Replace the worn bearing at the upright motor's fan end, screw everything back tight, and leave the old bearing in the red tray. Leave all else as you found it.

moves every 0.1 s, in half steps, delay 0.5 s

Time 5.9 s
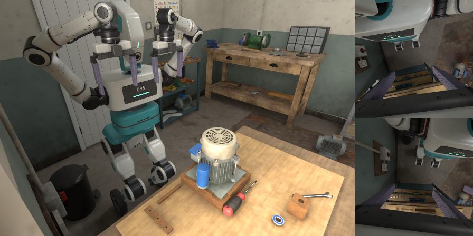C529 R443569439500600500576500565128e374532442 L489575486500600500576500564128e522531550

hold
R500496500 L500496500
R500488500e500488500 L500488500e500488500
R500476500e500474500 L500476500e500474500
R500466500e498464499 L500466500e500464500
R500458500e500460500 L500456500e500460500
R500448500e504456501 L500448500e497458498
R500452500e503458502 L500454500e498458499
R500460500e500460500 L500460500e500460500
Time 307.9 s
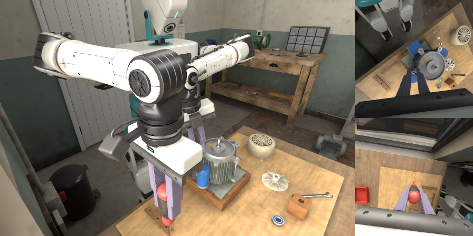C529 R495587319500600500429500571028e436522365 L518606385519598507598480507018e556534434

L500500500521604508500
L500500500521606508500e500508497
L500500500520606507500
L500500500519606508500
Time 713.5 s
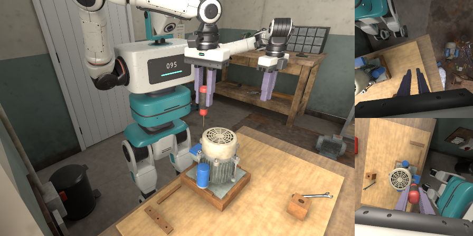C529 R522570403500600500423500563028e448488398 L590585442500600500581500558018e605538512

R501500498500398500500
R502500501500398500500
R502500501500398500500
R500500500500396500500
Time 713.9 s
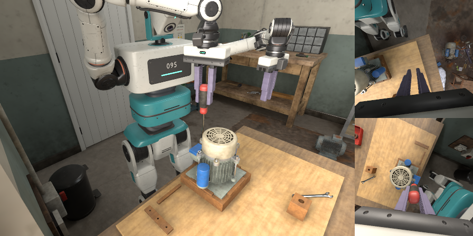C529 R522569403500600500406500535028e448490394 L590585442500600500581500558018e605538512

R500500500500396500500e507528473
R502500501502398501500
R500500503502398501500
R502500501500398500500e508528479
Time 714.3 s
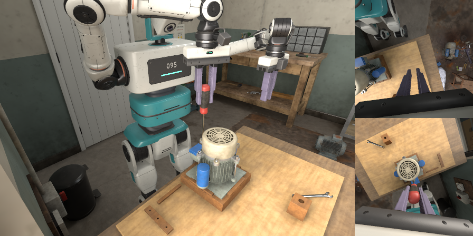C529 R522569403500600500409500458028e449497386 L590585442500600500581500558018e605538512

R500500500500396500500
R499500502500396500500
R499500502500398500500e509526484
R499500502502398501500
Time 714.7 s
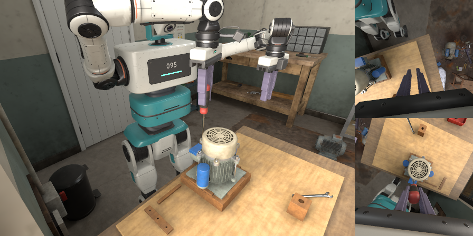C529 R522569403500600500467500406028e451504380 L590585442500600500581500558018e605538512

R500500503502396501500
R500500500500396500500e511524488
R500500500500396500500
R499500502500398500500
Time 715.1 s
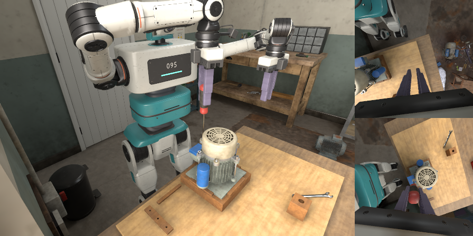C529 R522569403500600500544500410028e453510375 L590585442500600500581500558018e605538512

R499500502500398500500e507518493
R497500500499396502500e500500500
R500500500500396500500
R500500500500396500500e498500499
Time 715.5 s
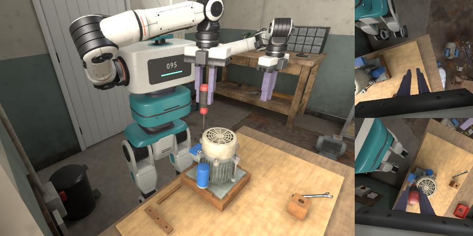C529 R522569404500600500595500468028e455516372 L590585442500600500581500558018e605538512

R498502499500404500500e497496500
R498506499500442500500
R500510500500480500500
R500508500
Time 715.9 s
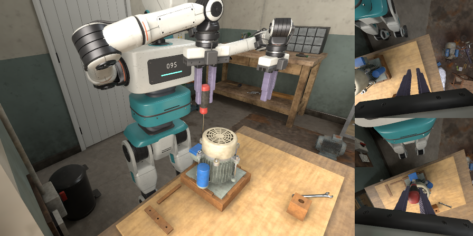C529 R522569404500600500589500545028e457519371 L590585442500600500581500558018e605538512

R500504500500508500500
R500504500500544500500
R502504501500584500500
R502504501500602500500e491472513
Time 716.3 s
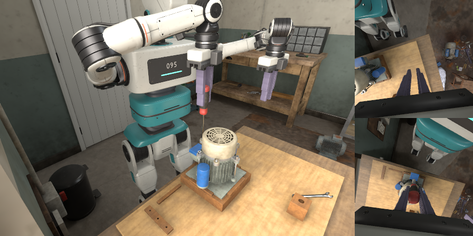C529 R522570404500600500559500580028e456520371 L590585442500600500581500558018e605538512

R502504501500606500500
R501504498500606500500
R501504498500606500500e490472515
R501504498500606500500
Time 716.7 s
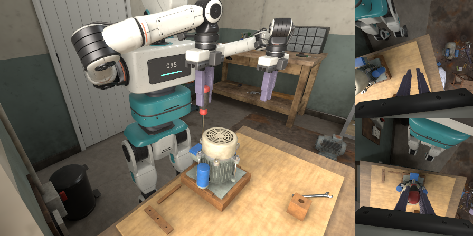C529 R522570404500600500582500557028e456518371 L590585442500600500581500558018e605538512

R500504500500606500500
R500504500500606500500e492470519
R501504498500604500500
R501504498500604500500
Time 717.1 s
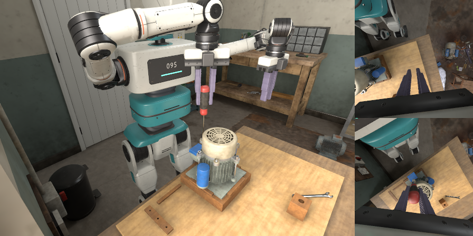C529 R522570404500600500598500482028e453511375 L590585442500600500581500558018e605538512

R501504498500606500500
R500504500500606500500
R500504500500604500500
R500504500500604500500
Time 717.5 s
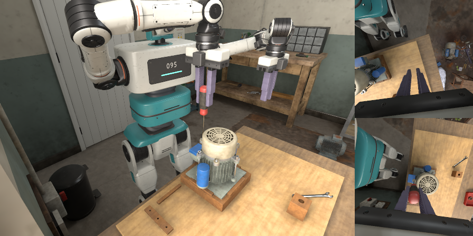C529 R522570404500600500556500417028e451505378 L590585442500600500581500558018e605538512

R498504499500606500500
R498504499500606500500e495470535
R500504500500604500500
R500504500499604502500
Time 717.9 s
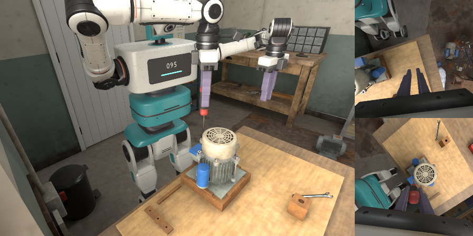C529 R522570403500600500480500402028e450500383 L590585442500600500581500558018e605538512

R500504500499604502500
R498504499500606500500
R498504499500606500500e498482528
R499504502500604500500e500494507
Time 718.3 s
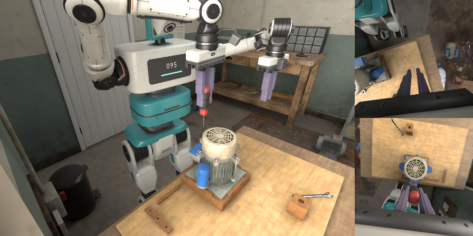C529 R522570403500600500416500446028e448493390 L590585442500600500581500558018e605538512

R499504502499596502500e500498503
R500504500500560500500
R500504500500522500500
hold
